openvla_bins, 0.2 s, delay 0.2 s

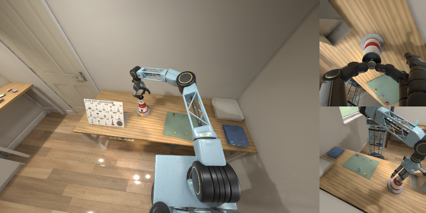R -200 -116 1122, 0 63 77, 72 -54 44, 15, tips 0 -23 159, 30 95 176, 0 16 160, -30 95 176. Camera 1086, 0 -63 -78

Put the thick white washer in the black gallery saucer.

128 130 131 128 128 128 1 128 128 128 128 128 128 128 128 128 128 128 128
